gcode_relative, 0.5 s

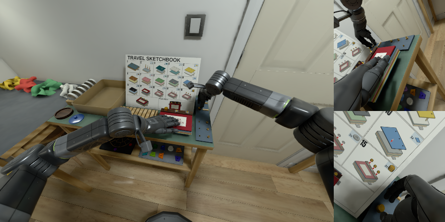R 678 -151 849, 1 -1 -100, 100 -4 1, 26, tips 15 26 124, 23 67 126, 6 67 126, -10 40 66, -22 39 59. L 453 55 832, 9 -8 -99, -67 73 -12, 30, tips 56 -104 75, 27 -143 97, 5 -153 102, -18 -145 98, -40 -123 85. Base. Head 4 33. Camera 171 6 1258, 73 6 -68, 7 -100 -1

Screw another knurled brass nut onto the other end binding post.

T1 G91 G1 X-1.4 Y0.4 Z-19.4 A0.5 B0.0 C0.0 S14.9
T1 M100 (thumb) -0.2 4.7 0.0
T1 M100 (index) 0.0 -6.0 0.0
T1 M100 (middle) 0.0 -6.2 0.1
T2 G91 G1 X0.0 Y0.0 Z0.0 A0.0 B0.0 C0.0 S14.7
